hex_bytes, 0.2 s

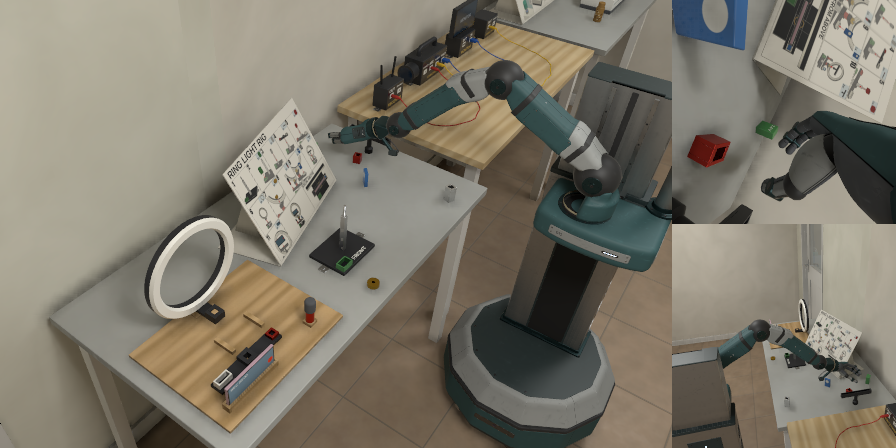R 61 1067 1684, -24 51 82, -95 4 -30, 51, tips 15 14 125, 21 79 125, 4 80 125. Base. Camera 1148, 2 65 76, 100 -3 0

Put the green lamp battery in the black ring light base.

71197A983800800800788800800800800800800800800800800800800
